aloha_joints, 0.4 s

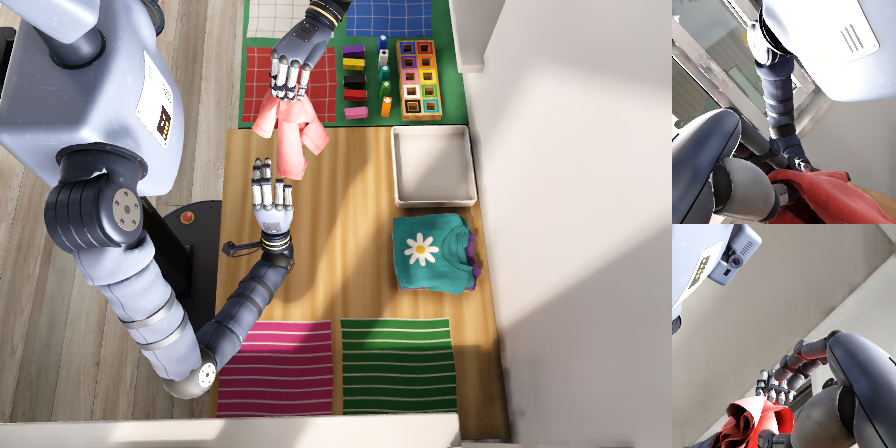R joints 17 39 -72 97 17 85 24, 285 -37 1055, 3 92 39, -1 -39 92, 45, tips 15 17 124, 24 77 125, 6 77 125, -10 41 66, -21 39 60. L joints 60 46 -51 116 135 -78 -58, 324 63 1163, -28 -41 -87, 50 71 -50, 0, tips 14 -38 125, 22 -52 126, 3 -50 126, -12 -47 121, -27 -49 109. Torso joints 775. Base. Camera 403 -534 1985, 2 37 -93, 100 -3 1
[1.047, 0.796, -0.896, 2.026, 2.361, -1.354, -1.017, 0.00, 0.014, -0.038, 0.125, 0.022, -0.052, 0.126, 0.003, -0.050, 0.126, -0.012, -0.047, 0.121, -0.027, -0.049, 0.109, 0.295, 0.676, -1.258, 1.694, 0.299, 1.492, 0.420, 0.47, 0.015, 0.017, 0.124, 0.024, 0.077, 0.125, 0.006, 0.077, 0.125, -0.010, 0.041, 0.066, -0.021, 0.039, 0.060, 0.775, 0.000, 0.000, 0.000]

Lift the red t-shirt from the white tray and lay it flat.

[1.048, 0.794, -0.897, 2.024, 2.361, -1.355, -1.017, 0.00, 0.019, -0.074, 0.107, 0.018, -0.029, 0.115, 0.005, -0.040, 0.120, -0.012, -0.046, 0.121, -0.027, -0.049, 0.109, 0.160, 0.574, -1.214, 1.758, 0.292, 1.463, 0.165, 0.36, 0.015, 0.021, 0.124, 0.024, 0.072, 0.125, 0.006, 0.072, 0.125, -0.011, 0.041, 0.066, -0.021, 0.039, 0.059, 0.775, 0.000, 0.000, 0.000]
